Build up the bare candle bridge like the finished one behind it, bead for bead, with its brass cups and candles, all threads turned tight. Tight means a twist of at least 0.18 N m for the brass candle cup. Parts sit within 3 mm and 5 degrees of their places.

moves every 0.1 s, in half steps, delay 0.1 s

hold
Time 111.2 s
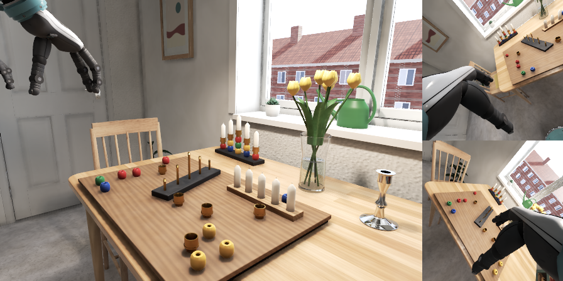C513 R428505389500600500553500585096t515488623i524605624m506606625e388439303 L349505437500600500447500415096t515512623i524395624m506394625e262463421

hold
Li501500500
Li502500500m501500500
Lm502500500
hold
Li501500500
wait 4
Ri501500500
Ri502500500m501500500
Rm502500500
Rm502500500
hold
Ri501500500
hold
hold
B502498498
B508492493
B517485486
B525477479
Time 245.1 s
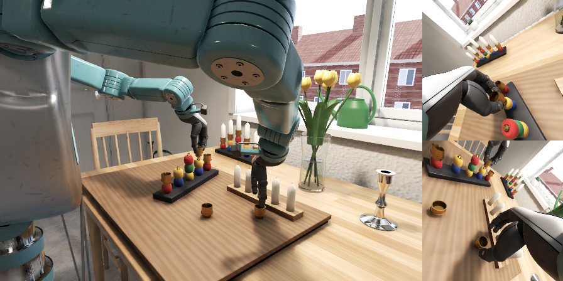C513 R531573412500600500504500600053t515513624i524580625m507581625e509490329 L489559476500600500462500407022t515472624i523435625m506435625e417507491

L500514500
L500514500
L500510500500504500500i499503499
L501506502500514500500t500495499m500502499
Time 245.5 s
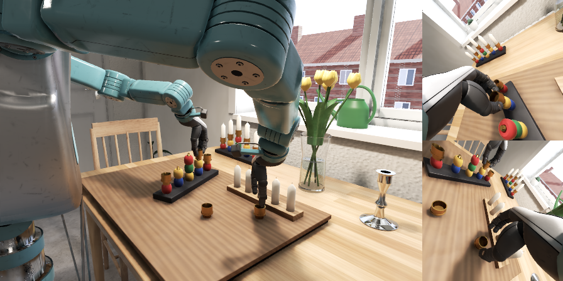C513 R531573411500600500504500600053t515513624i524580625m507581625e509490329 L489562476500600501462501407022t515473624i524436625m506436625e417508491

L503506501498540501500i499502500
L503506501498576501500e455484553
L501506502498600501500t500492498i500503499
L500506500500608500500
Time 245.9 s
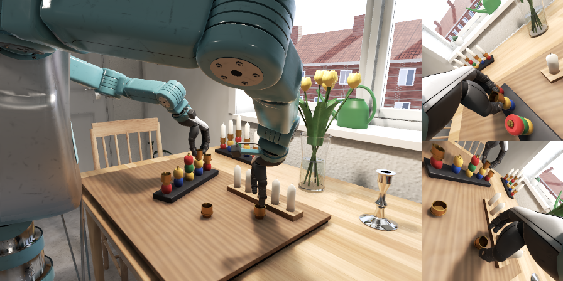C513 R531573411500600500504500600053t515513624i524580625m507581625e509490329 L489562477500600500437500422022t515474625i523436625m506436624e412506497

L500506500500610500500i500502499e447470551
L498506501498610501500t500489497m501502500
L498506501498602501500t500485496i499505499m500504499e483454527
L498506501499586498500t500484496i499506499m500505499
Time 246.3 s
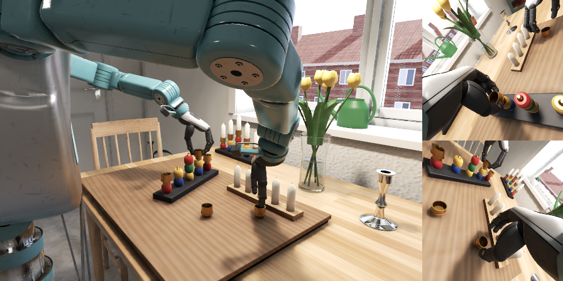C513 R531573411500600500504500600053t515513624i524580625m507581625e509490329 L489562476499600500400499498022t515473624i524436625m506436624e402500507

L499506503500574500500t501484496i499507498m500506499
L501506502500570500500t500485496
L502506503500572500500t500487497i499506498m500505499
L501506502500572500500t499488497i499505499m500503499
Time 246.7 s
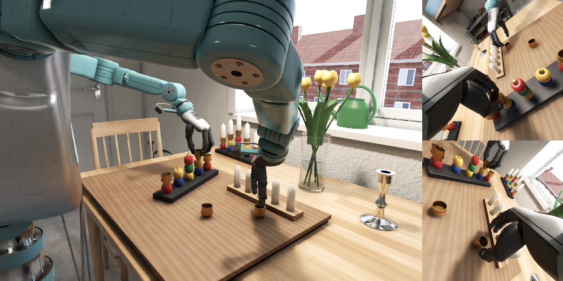C513 R531573411500600500504500600053t515513624i524580625m507581625e509490329 L489562477500600500413500550021t516472624i524436625m506436624e402495508

L501506502500578500500t498490498i499504499e539542457
L501506502501588502500t498491498m500502500
L501506502498584501500t497492498i499504499
L500504500498552501500t497493498m500502500
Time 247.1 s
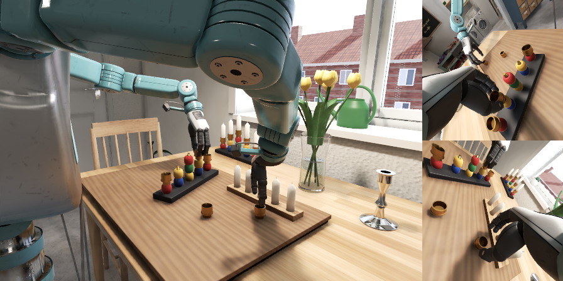C513 R531573411500600500504500600053t515513624i524580625m507581625e509490329 L489562477500600500455500589021t517472624i524435625m506436624e410502500

L500504500500520500500
Lt497493498m500501500
hold
Lm500502500
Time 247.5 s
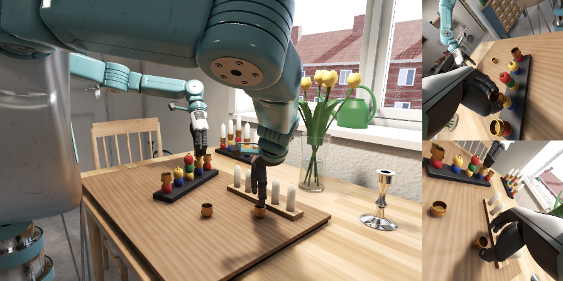C513 R531573411500600500504500600053t515513624i524580625m507581625e509490329 L489562477500600500469500595022t516472624i524435625m506436625e417501494

L501506502500498500500t499497499i500502499m500501500
L501506502500492500500t501500500i500499500m500499500
L501506502501476502500t500501500
L501504502501458502500t500502500i500498500m500498500
L501504502500438500500t500502500i500497500m500497501
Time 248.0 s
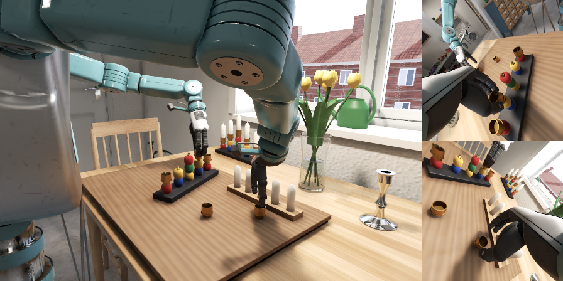C513 R531573411500600500504500600053t515513624i524580625m507581625e509490329 L489562476500600500462500593024t516474624i524434625m506436624e414502496

L499504503502420499500t500504500i500496500m500495501
L498502501500414500500i500494500m500494501e448480546
L499498498499420498500t499502500e462480533
L501498497497424499500i500498500
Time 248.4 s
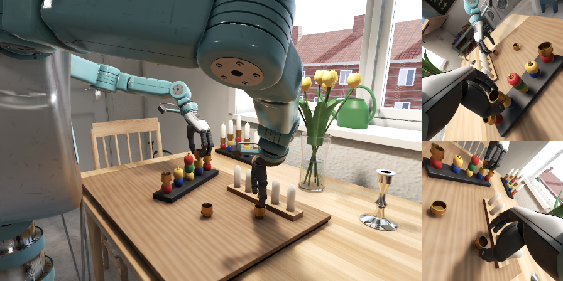C513 R531573412500600500504500600053t515513624i524580625m507581625e509490329 L489563477499600501421499561032t516477624i524430625m506431625e403501506

L501500497497422499500
L500500500499420498500
L500500500500418500500
L503498501500408500500
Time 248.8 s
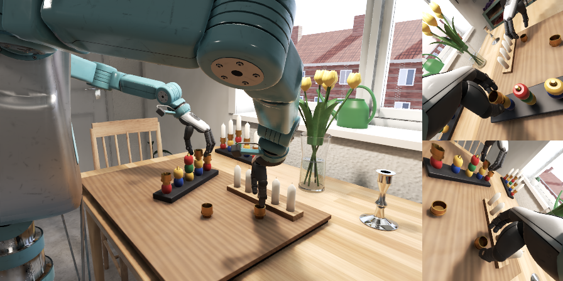C513 R531573411500600500504500600053t515513624i524580625m507581625e509490329 L489563477499600500400500510035t515478624i524428625m506428625e400500508

L503500501502398499500
L503500501502394499500
L500500500502394499500e559526440
L500500500500392500500
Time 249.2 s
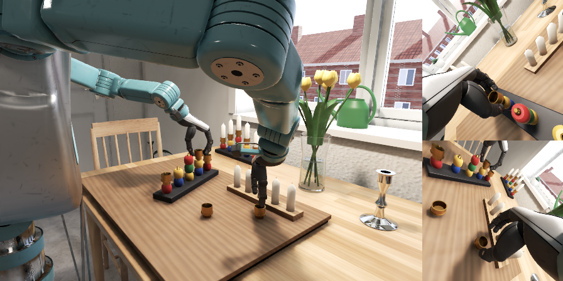C513 R531573411500600500504500600053t515513624i524580625m507581625e509490329 L489563477500600500413500452035t515478624i524428625m506428625e406507501

L500500500500392500500
L500500500501394502500e564510414
L499502498501394502500e567486414
L498502497501398502500e568460420
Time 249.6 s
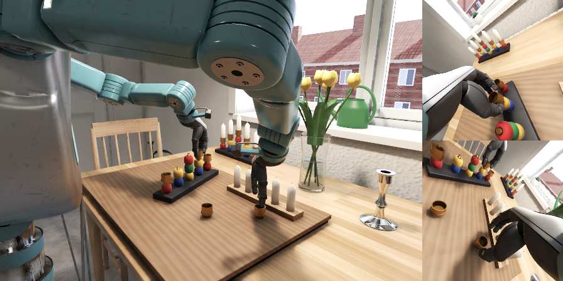C513 R531573412500600500504500600053t515513624i524580625m507581625e509490329 L490562477501600499471500404035t515478624i524428625m506428625e419511486

L499502498501402502500e565448418
L500498500500430500500
L500496500500470500500
L498500501500494500500
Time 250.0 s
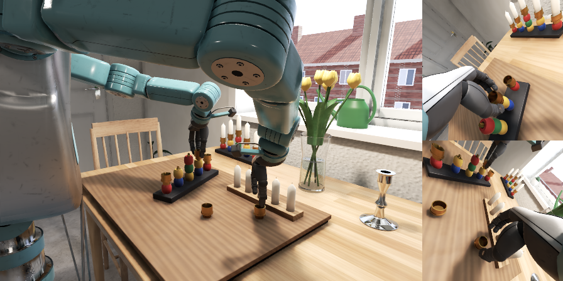C513 R531573411500600500504500600053t515513624i524580625m507581625e509490329 L490563476500600500545500411035t515478624i524428625m506428625e431503470

hold
hold
L500500500500502500500t500496500i500504500m500504500e502490503
L500500500500504500500t500495500i500505500m500505500e502488508
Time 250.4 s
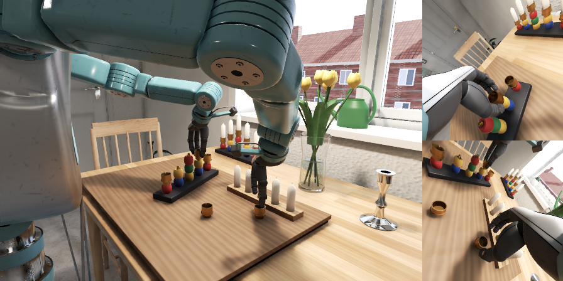C513 R531573412500600500504500600053t515513624i524580625m507581625e509490329 L489563477500600500547500412035t515478624i524428625m506428625e431503469

L501500502500508500500t500495500i500505500m500505500e499492510
L500500500500510500500t500496500i500505500m500504500e497496514
L500498500500516500500t500494499i499503499m500503499e494496520
L500500500500530500500
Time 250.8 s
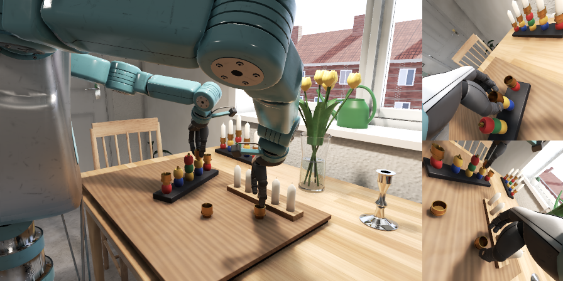C513 R531573411500600500504500600053t515513624i524580625m507581625e509490329 L489562477500600500543500410026t515474624i524433625m506433625e431501471

L501500502500560500500t500492498i499503499m500505498
L501500502500590500500t500491498i500504500
L499500503500606500500t500490498m500505499
L499500503500610500500t500489497i500504499m500505498
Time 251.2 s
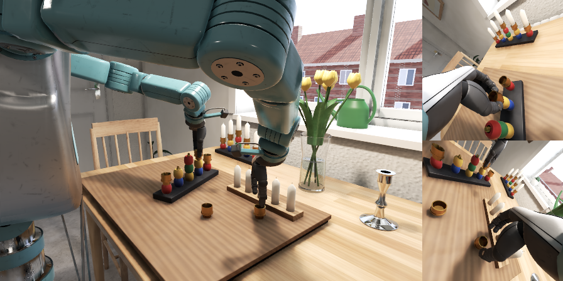C513 R531573411500600500504500600053t515513624i524580625m507581625e509490329 L490563476500600500503500400023t515472624i523435625m506434625e426501482

L501500502500608500500t500488497
L501500502498608501500t500487497i499504499m500506498e437472574
L501500502498610501500t500486496i499504499
L499500503500610500500t500485496i499505499m500507498e442470555
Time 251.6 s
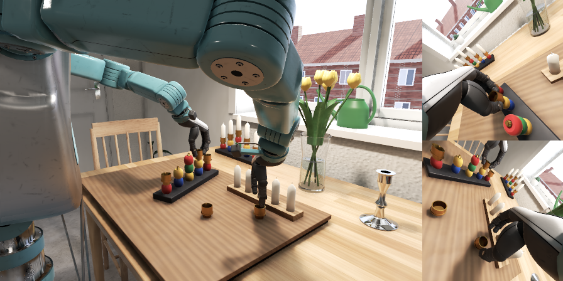C513 R531573411500600500504500600053t515513624i524580625m507581625e509490329 L489563476500600500432500427022t516472624i524436625m506435625e414497499

L499500503500604500500t500484495
L499502503498598501500t500487497m500506498
L501502502497584499500t499489497i499504499e490464513
L502502503499570498500t499490497m500506498
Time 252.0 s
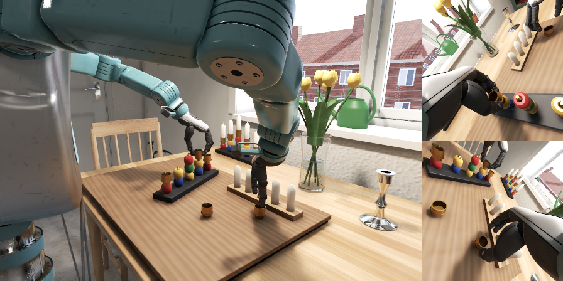C513 R531573411500600500504500600053t515513624i524580625m507581625e509490329 L489563476499600500400499494022t516471624i524436625m507434625e404491508

L502500503500562500500t499491497i500503499m500505498
L502500503500558500500t499491498
L504500502500560500500t499490498e502542492
L504500502500564500500t499487497i499505499m499506498e504566483
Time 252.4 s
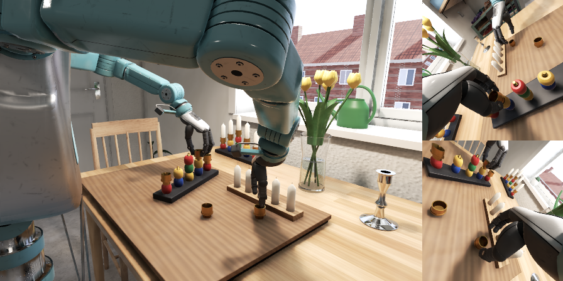C513 R531573411500600500504500600053t515513624i524580625m507581625e509490329 L489563476500600500409500541022t516472624i524436625m507434625e405487508

L504500502500566500500t499486496e515568472
L502500503500576500500t498487496
L502500503500588500500t498488497i499504499
L503500501500576500500t497490497m500505498
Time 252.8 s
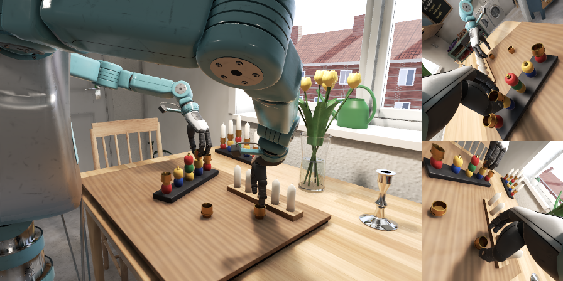C513 R531573411500600500504500600053t515513624i524580625m507581625e509490329 L489563477500600500439500579021t517471624i524435625m506435625e408499503

L503500501500540500500
L503500501500512500500t497491498i500504499m500504499
hold
Lm500505499
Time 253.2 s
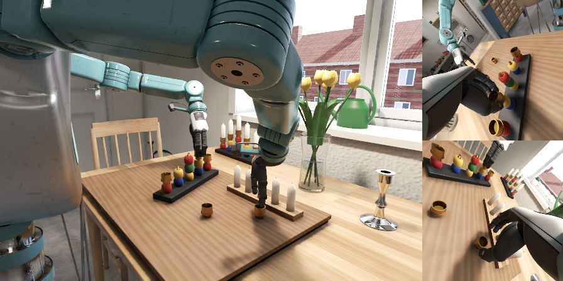C513 R531573411500600500504500600053t515513624i524580625m507581625e509490329 L489563477500600500470501595022t516472624i524435625m506435625e417500495

Lt498493498i499503499m500504499
L503500501501494502500t499497500i499501500m500501500
L503500501501488502500t500501500i500499500m500499500
L503500501500470500500t500501500i500498500m500498500
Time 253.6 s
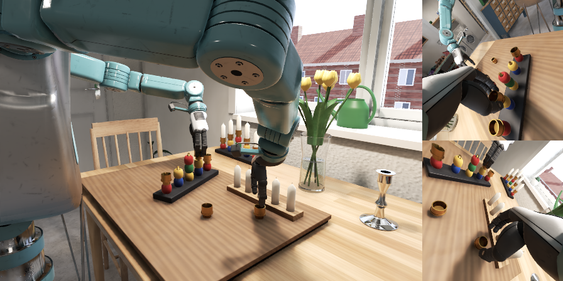C513 R531573411500600500504500600053t515513624i524580625m507581625e509490329 L489563477500600500469500595022t516472625i524435625m506435625e416500495

L501502502500450500500t500502500i500498500m500497500
L499502503500432500500t500502500i500497500m500497500
L500500500500422500500t500505500i500495500m500495500e449480548
L500500500500420500500t499504500i500495500
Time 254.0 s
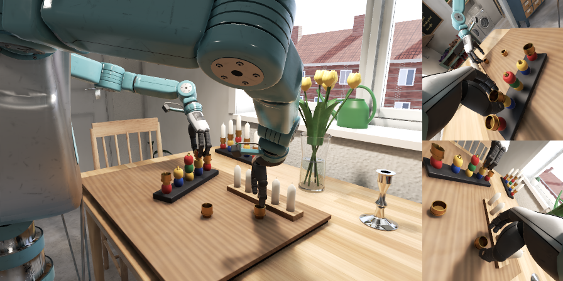C513 R531573412500600500504500600053t515513624i524580625m507581625e509490329 L489563477500600500440500580027t516475625i524432626m506432625e408501502

L499498498500424500500
L499498498497428499500i500499500e482482516
L501500497497428499500
L501502497499426498500
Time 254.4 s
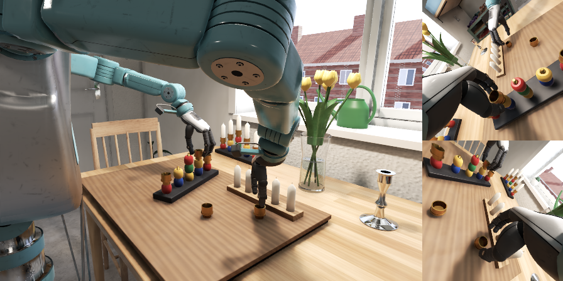C513 R531573412500600500504500600053t515513624i524580625m507581625e509490329 L489563477500600501409499542035t516478625i524428626m506428625e402495509

L502500499500424500500
L501498502500414500500
L502498503500402500500
L503498501501396497500e547528457
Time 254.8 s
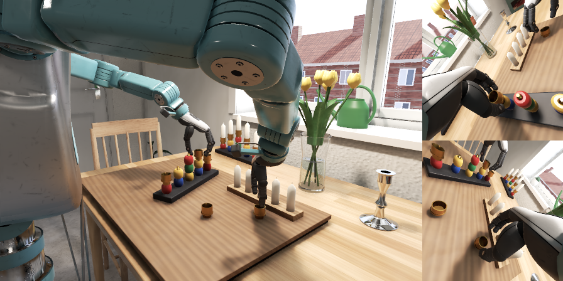C513 R531573411500600500504500600053t515513624i524580625m507581625e509490329 L489563476499600500402499481036t516478625i524428626m506428625e403499507

L502500499502394499500
L502500499502392499500
L500500500500392500500e565522422
L500500500501394502500
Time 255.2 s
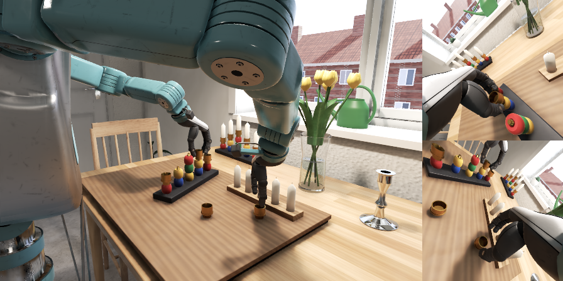C513 R531573411500600500504500600053t515513624i524580625m507581625e509490329 L490562477501600500442500419036t516478625i524428626m506428625e413505496

L500502500501394502500e563504412
L498504497499396503500e562482415
L500500500501400502500e560464411
L500498500502424499500
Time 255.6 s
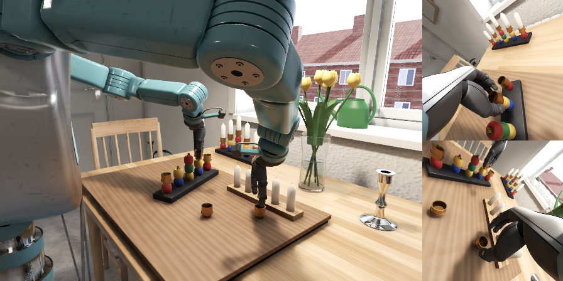C513 R531573412500600500504500600053t515513624i524580625m507581625e509490329 L489563477500600500515500401036t516478625i524428626m506428625e426505479

L499498498502462499500
hold
hold
hold
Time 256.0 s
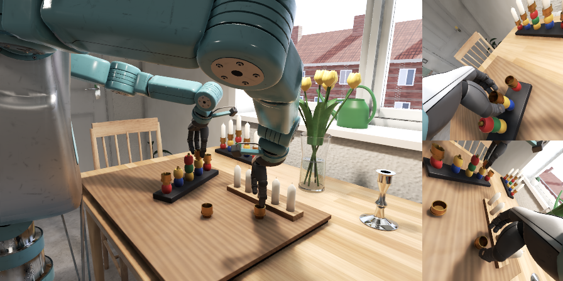C513 R531573411500600500504500600053t515513624i524580625m507581625e509490329 L489563477500600501548500412036t516478625i524428626m506428625e432502469

L500500500500504500500t500496500i499504500m500503500
L500500500500506500500t500493500i499506500m500505500
L501500502500506500500m500505500
L501500502500510500500i500505500m500505500
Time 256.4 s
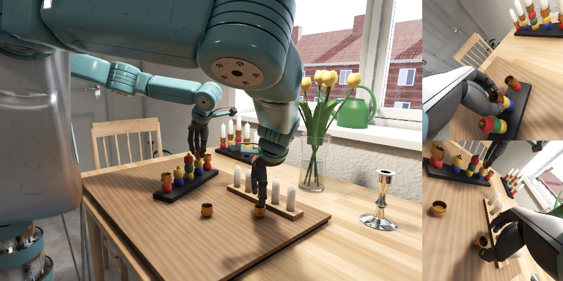C513 R531573411500600500504500600053t515513624i524580625m507581625e509490329 L489562477500600501546500411032t516477625i524430626m506429625e431502470

L500500500500518500500t500491498i500504499m500503499
L498500501500530500500t501483495i499507498m500506497
L501500502500560500500m500506497e472496562
L501500502500590500500t500484495i499507498m500507498
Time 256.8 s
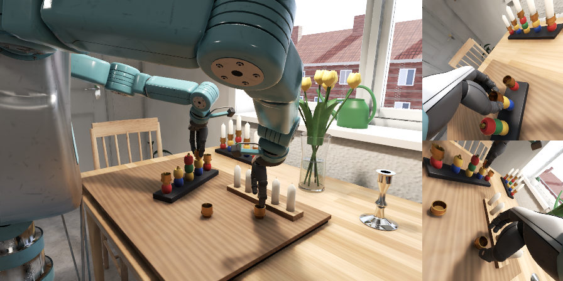C513 R531573411500600500504500600053t515513624i524580625m507581625e509490329 L489563476500600501534500406022t516472625i524435625m506434625e430503474

L499500503500604500500
L499500503498608501500e444476588
L499500503498610501500t501485496m500506498
L499500503500610500500t500486496i500505499
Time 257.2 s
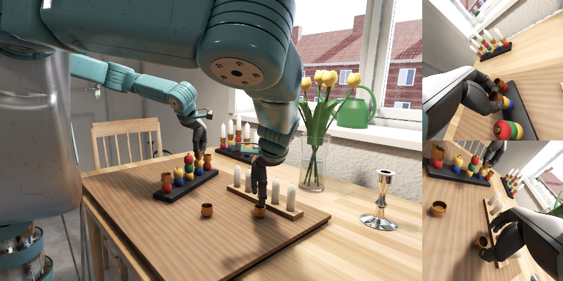C513 R531573411500600500504500600053t515513624i524580625m507581625e509490329 L489563476500600500465500406021t516472624i523436625m506435625e420500491

L499500503500610500500t500487496i500504499m500505498e438470567
L501500502500610500500t499488497m500504499
L501500502498608501500
L499502503498604501500t499489497i499503499m500503499e474454526
